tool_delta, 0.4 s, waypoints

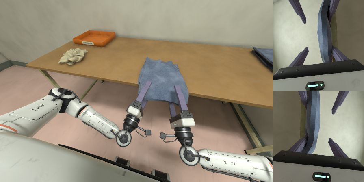R 187 351 303, -3 -25 97, 1 -97 -25, 94. L 65 349 331, 46 -25 85, 12 97 22, 94. Base. Head 15 48. Camera 1184, 0 74 67, 100 0 0

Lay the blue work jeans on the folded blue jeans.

R492499509501500500491 L499501513498500500491 B500500500 E499500
